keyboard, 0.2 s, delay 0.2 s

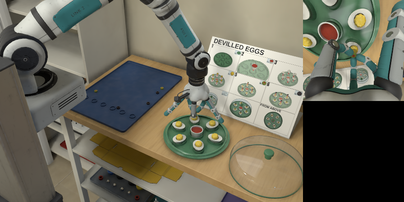R 143 814 1034, 0 100 0, 24 0 97, 13, tips 0 -13 132, 109 -36 133, 9 12 133, -8 12 133, -106 -34 135. Base. Camera 867, -2 58 81, 100 4 0

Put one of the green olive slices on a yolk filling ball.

> f1 thumb 0 -2 0 middle 1 2 1 ring -1 2 1 little 2 1 3
